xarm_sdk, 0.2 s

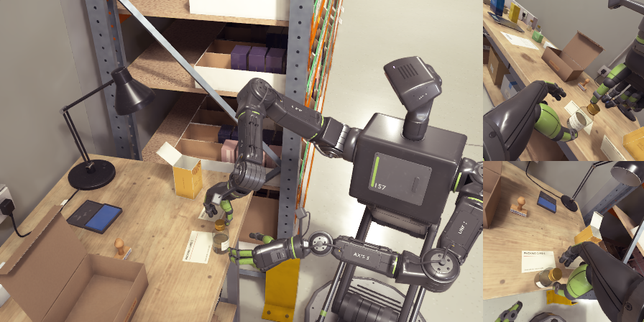R 454 -407 139, 0 0 -100, -23 -97 0, 42, tips 14 18 124, 24 76 125, 6 76 125, -10 41 65, -22 40 58. L 471 -320 88, -20 -91 -36, -98 21 -1, 73, tips 15 -3 125, 24 -90 126, 7 -91 125, -10 -41 64, -22 -39 59. Camera 1252 143 1045, -69 -41 -59, -51 86 -1
right.set_servo_cartesian([453.5, -406.6, 138.6, -179.7, -0.2, -13.3])
right.set_gripper_position(374)
right.move_thumb(14.5, 18.4, 124.1)
right.move_index(23.7, 75.6, 125.4)
right.move_middle(6.2, 75.6, 125.5)
right.move_ring(-9.7, 40.5, 65.0)
right.move_little(-21.5, 39.6, 58.1)
left.set_servo_cartesian([471.3, -320.2, 87.6, -178.8, -69.1, -103.4])
left.set_gripper_position(643)
left.move_thumb(15.2, -2.9, 124.5)
left.move_index(24.0, -90.4, 125.5)
left.move_middle(6.6, -90.5, 125.5)
left.move_ring(-10.2, -40.9, 64.3)
left.move_little(-21.6, -39.5, 58.6)

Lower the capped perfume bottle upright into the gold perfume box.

right.set_servo_cartesian([453.4, -408.1, 140.9, -179.8, -0.6, -13.0])
right.set_gripper_position(372)
right.move_thumb(14.7, 18.5, 124.1)
right.move_index(24.4, 75.8, 125.4)
right.move_middle(6.2, 75.9, 125.5)
right.move_ring(-9.8, 40.6, 65.8)
right.move_little(-21.3, 39.7, 58.2)
left.set_servo_cartesian([479.5, -298.8, 97.1, -179.0, -69.1, -103.2])
left.set_gripper_position(642)
left.move_thumb(15.3, -3.0, 124.6)
left.move_index(24.3, -91.3, 125.5)
left.move_middle(7.0, -91.2, 125.3)
left.move_ring(-10.2, -40.9, 65.0)
left.move_little(-21.0, -39.7, 59.2)
